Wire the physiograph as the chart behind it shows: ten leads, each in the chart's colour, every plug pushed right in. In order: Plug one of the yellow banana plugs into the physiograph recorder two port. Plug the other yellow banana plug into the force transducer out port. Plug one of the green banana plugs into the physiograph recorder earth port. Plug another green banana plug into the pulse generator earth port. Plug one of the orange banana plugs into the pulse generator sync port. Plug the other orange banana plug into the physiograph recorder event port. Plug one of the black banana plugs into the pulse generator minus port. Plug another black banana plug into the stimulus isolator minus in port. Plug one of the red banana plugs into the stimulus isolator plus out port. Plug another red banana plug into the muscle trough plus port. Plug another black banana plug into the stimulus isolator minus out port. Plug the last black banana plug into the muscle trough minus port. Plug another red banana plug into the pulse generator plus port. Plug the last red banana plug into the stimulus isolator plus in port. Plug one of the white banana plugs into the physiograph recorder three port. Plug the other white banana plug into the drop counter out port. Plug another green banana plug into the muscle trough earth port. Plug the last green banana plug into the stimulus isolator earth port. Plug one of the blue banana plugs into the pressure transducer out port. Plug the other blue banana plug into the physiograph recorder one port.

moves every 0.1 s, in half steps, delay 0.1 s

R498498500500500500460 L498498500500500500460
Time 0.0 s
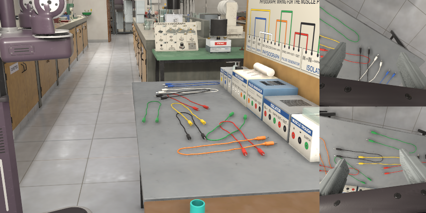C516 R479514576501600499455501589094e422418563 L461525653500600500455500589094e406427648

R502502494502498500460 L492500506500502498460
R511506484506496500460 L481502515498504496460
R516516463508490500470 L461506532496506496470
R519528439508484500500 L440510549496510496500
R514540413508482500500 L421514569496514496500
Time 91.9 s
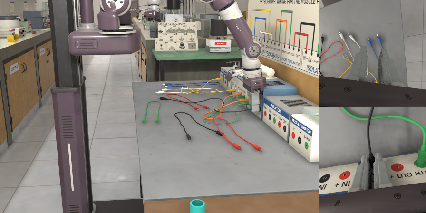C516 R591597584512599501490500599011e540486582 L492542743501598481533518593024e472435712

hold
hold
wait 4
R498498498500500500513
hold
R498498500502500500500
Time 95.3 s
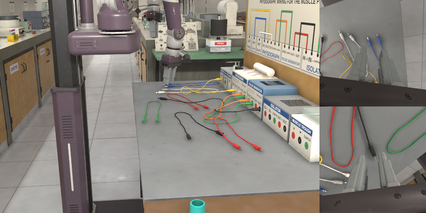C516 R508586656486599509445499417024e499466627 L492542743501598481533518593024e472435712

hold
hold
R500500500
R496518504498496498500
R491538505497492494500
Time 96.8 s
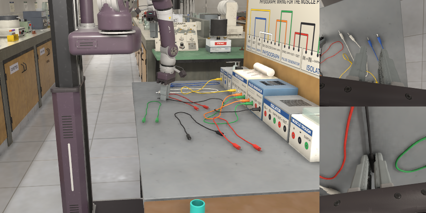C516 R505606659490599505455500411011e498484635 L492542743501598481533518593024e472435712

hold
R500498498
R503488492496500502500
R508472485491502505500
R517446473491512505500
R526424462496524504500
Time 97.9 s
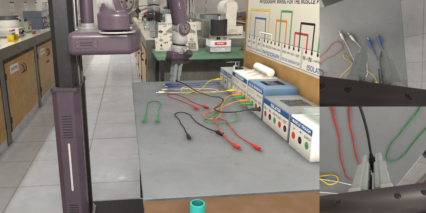C516 R520578638489599506414494449011e506457616 L492542743501598481533518593024e472435712

R572458397496572500500
R573472393496570498500e539470427 Le500502500
R575482391496572498500
R577494389496574498500
R577506389496572496500
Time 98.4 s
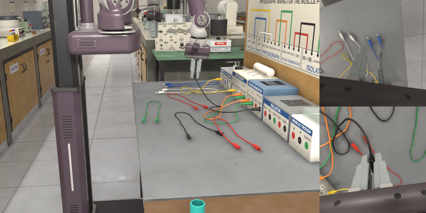C516 R540571610495599510401494512011e516450595 L492542743501598481533518593024e472435712

R577514389496572496500
R575520389496574496500
R575528391497574494500
R577536391497574494500
R575540393497572494500
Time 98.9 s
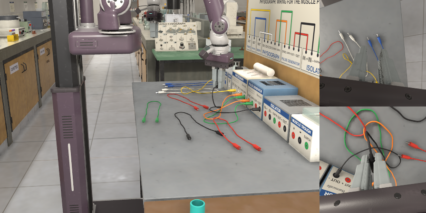C516 R560577582504600509429497571011e526458577 L492542743501598481533518593024e472435712

R576542397497572494500
R580548403496572496500
R581554413496572498500
R572556443498554498500
R561554472498536496500
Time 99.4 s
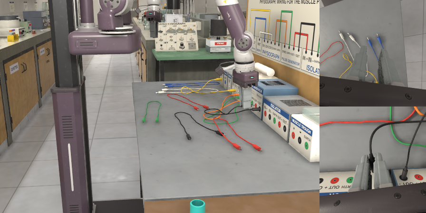C516 R580590560509600503481499598011e536476565 L492542743501598481533518593024e472435712

R543540490498518496500
R524526498
R510512501
hold
hold
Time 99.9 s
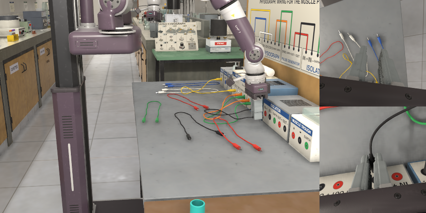C516 R587597559511599501489500599011e538485565 L492542743501598481533518593024e472435712

hold
R504500498
R508502499500502498500
R512502499
R514500499500500498500
R514498501
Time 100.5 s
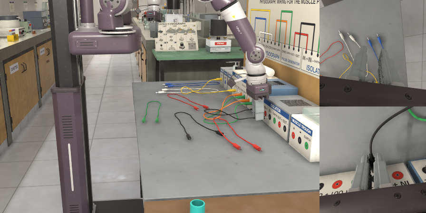C516 R589597559512599501490500600011e539487565 L492542743501598481533518593024e472435712

R516498502
R524498502
R526500501500500496500
R522500500
R524498500
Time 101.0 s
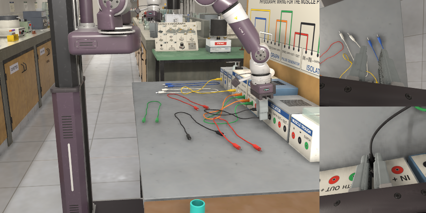C516 R592597559512599502490500599011e539490565 L492542743501598481533518593024e472435712

R526498501
hold
R522498500
R516498500
R510498499
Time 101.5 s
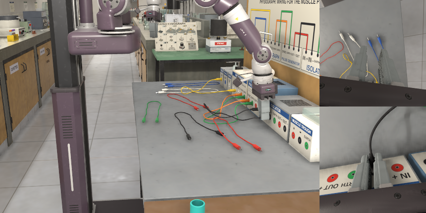C516 R593597559511599501490500599011e540491566 L492542743501598481533518593024e472435712

R502498498
hold
R502498500
R502498500
hold
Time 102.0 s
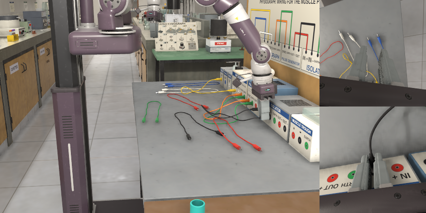C516 R593598559512599501490500599011e539490566 L492542743501598481533518593024e472435712

R502498500500500498513
R500498500
hold
hold
R496496498
